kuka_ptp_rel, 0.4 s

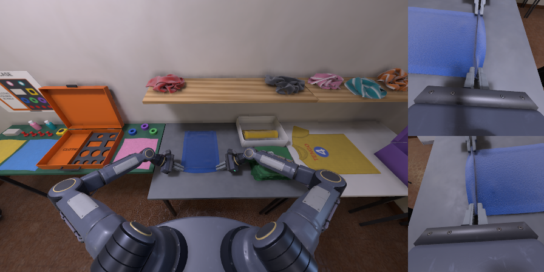R joints 53 83 60 96 -54 45 -71, 467 -87 18, -1 74 -67, 100 1 1, 7. L joints 61 81 62 96 -52 50 -76, 462 140 18, 1 -74 -67, -100 -1 -1, 7. Torso joints 521. Base. Head 0 48. Camera 51 0 773, 67 0 -74, 0 -100 0

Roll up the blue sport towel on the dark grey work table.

R: GRIP(7.9)
L: PTP_REL {A1 0.23, A2 -0.02, A3 0.38, A4 0.06, A5 0.33, A6 0.03, A7 -0.26}
L: GRIP(3.0)
